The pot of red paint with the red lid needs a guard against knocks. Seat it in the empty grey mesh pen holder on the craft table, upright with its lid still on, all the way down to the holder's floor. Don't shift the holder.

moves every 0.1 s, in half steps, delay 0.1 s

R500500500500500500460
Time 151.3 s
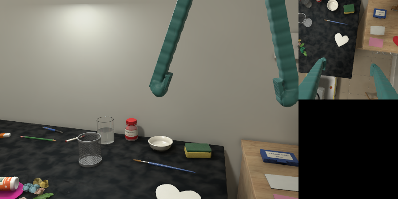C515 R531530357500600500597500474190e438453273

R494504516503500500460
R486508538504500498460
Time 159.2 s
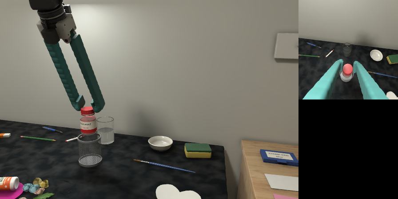C515 R449562453513587548597500475044e405449280

hold
R500504500
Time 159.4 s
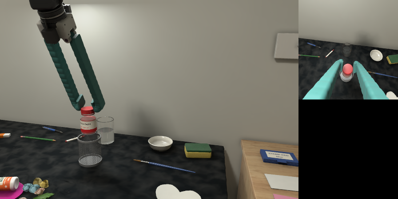C515 R449562453513587548597500475044e405449280

R498522499
R498546499
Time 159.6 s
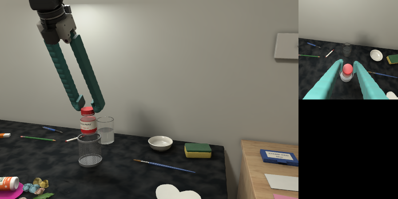C515 R449564453513587548597500475044e405449280

R500566500
R500574500
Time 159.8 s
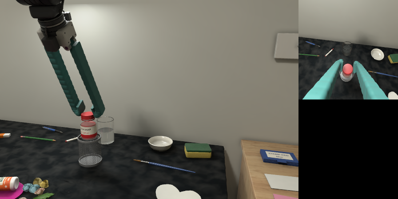C515 R449571454513587548597500475044e405449281

R498572499
R498560499
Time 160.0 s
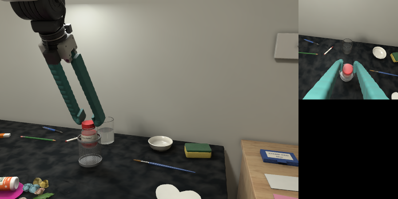C515 R449579454513587548597500475044e405450283

R500544500
R501528498
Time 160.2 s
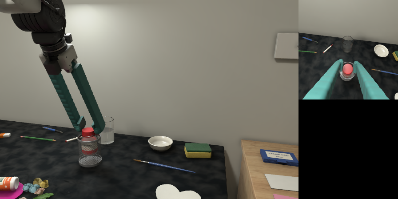C515 R448584454513587548597500475044e406450284

R501514498
hold
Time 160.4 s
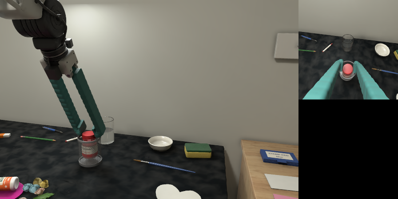C515 R449586453513587548597500475044e406451285

hold
R500500500500500500526
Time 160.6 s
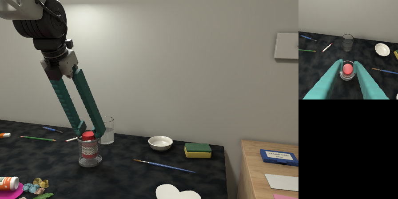C515 R449586453513587548597500475044e406451285

hold
hold
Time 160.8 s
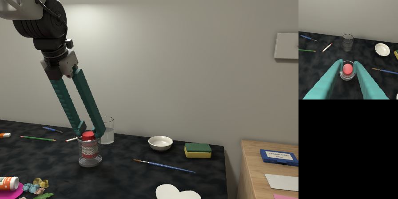C515 R449586453513587548597500475044e406451285

hold
hold
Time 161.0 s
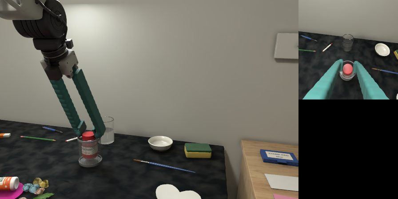C515 R449586453513587548597500475044e406451285

hold
hold
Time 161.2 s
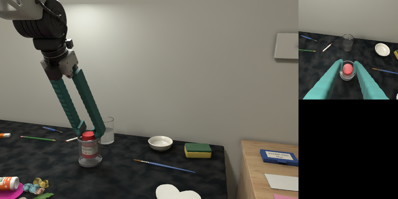C515 R449586453513587548597500475044e406451285

hold
hold
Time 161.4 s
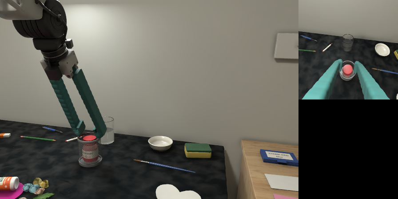C515 R449586453513587548597500475061e406451285

hold
R500500500
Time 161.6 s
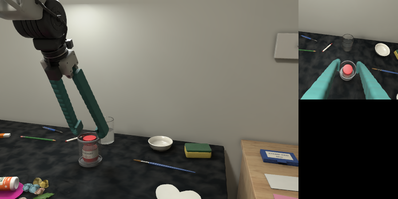C515 R449586453513587548597500475070e406451285

hold
R498490499
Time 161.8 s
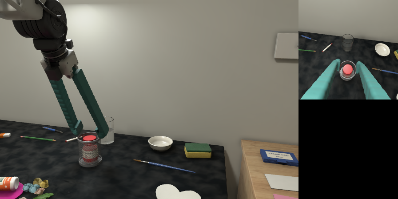C515 R449586454513587548597500475070e406451285

R500468497
R498444490
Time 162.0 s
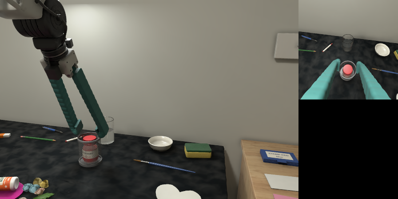C515 R448583453513587548597500475070e406450284

R495428478
R491422467
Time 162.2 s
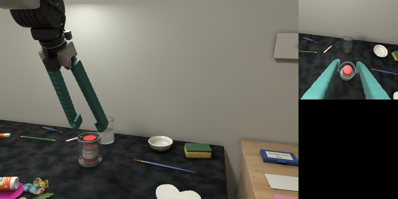C515 R448576451513587548597500475070e405449280

R489420460
R490432463
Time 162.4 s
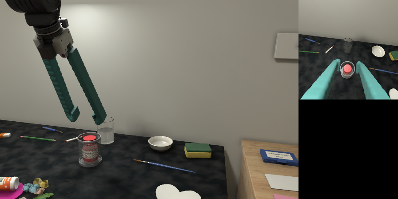C515 R447567447513587549597500475070e403447274

R492448470
R494470482
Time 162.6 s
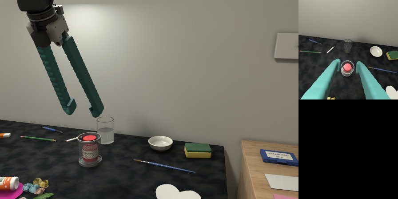C515 R446561444513586549597500475070e402446270

R496484492
hold
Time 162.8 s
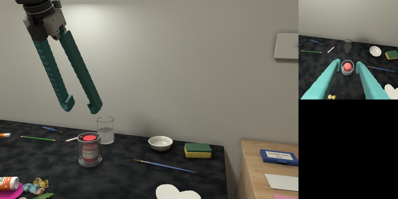C515 R446559443513587548597500475070e402446268

hold
hold
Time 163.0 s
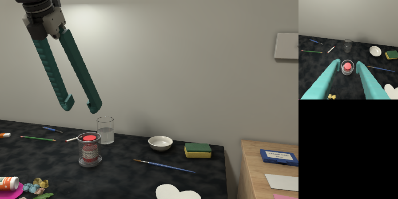C515 R446559443513587548597500475070e402446268

hold
hold
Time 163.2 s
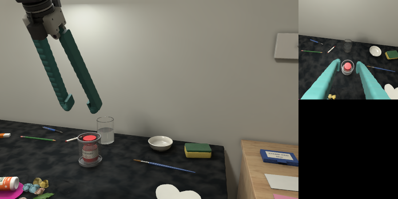C515 R446559443513587548597500475070e402446269

hold
hold
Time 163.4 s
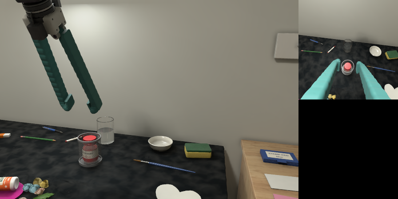C515 R446559443513587548597500475070e402446269

hold
hold
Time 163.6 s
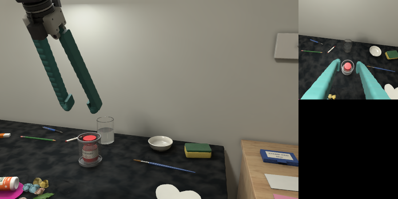C515 R446559443513587548597500475070e402446269

hold
hold
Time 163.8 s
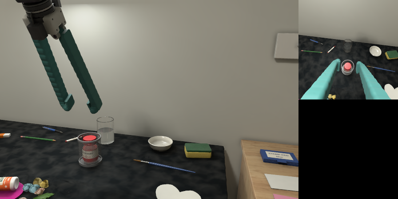C515 R446559443513587548597500475070e402446269

done
